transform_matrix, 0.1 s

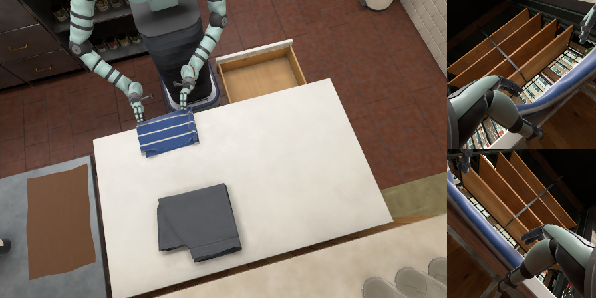R 510 -260 844, 94 0 -34, 34 4 94, 81, tips 12 -8 104, 18 86 105, 3 86 105. L 515 -51 856, 87 -27 -42, -40 12 -91, 74, tips 12 4 104, 18 -83 105, 3 -83 105. Base. Camera 1081 6 1943, -28 5 -96, 30 95 -4
right matrix: -0.016 0.337 0.942 0.510 0.999 0.043 0.001 -0.260 -0.040 0.941 -0.337 0.844; gripper: 0.081; thumb: 0.012 -0.008 0.104; index: 0.018 0.086 0.105; middle: 0.003 0.086 0.105
left matrix: -0.294 -0.402 0.867 0.515 -0.956 0.122 -0.267 -0.051 0.002 -0.908 -0.420 0.856; gripper: 0.074; thumb: 0.012 0.004 0.104; index: 0.018 -0.083 0.105; middle: 0.003 -0.083 0.105
base: 0.000 0.000 0.000

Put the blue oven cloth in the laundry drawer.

right matrix: -0.015 0.328 0.944 0.516 0.999 0.048 0.000 -0.259 -0.046 0.943 -0.329 0.844; middle: 0.003 0.085 0.105
left matrix: -0.290 -0.398 0.870 0.519 -0.957 0.122 -0.263 -0.053 -0.002 -0.909 -0.416 0.856
